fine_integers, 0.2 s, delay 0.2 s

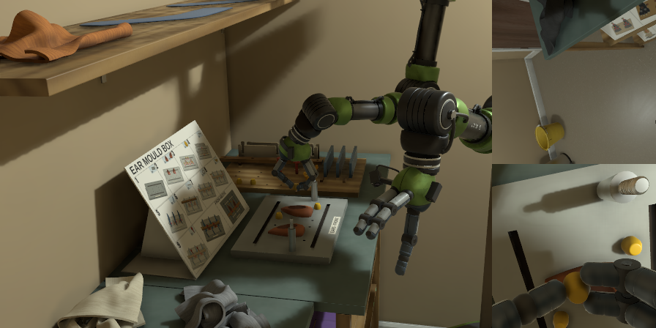R 539 -197 76, 0 -1 -100, -76 65 0, 10, tips 0 -14 128, 12 13 131, -12 13 131. L 683 498 234, 66 30 -69, -63 -29 -72, 126, tips 0 75 145, 12 -74 147, -12 -74 147. Base. Camera 1176 1286 690, -30 -90 -31, -94 33 -5
53907,-19701,7646,13211,-28484,91,971,0,-1367,12845,1151,1293,13082,-1151,1335,13058,68283,49750,23367,-20263,12936,-5526,12610,0,7517,14544,1152,-7405,14655,-1152,-7406,14655,0,0,0

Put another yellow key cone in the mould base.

53719,-10115,4879,16773,-26582,-6,0,0,-1015,12721,1151,892,12881,-1151,839,12762,68293,49775,23339,-20267,12940,-5534,12610,0,7519,14542,1152,-7410,14652,-1151,-7410,14652,-3,1,-1
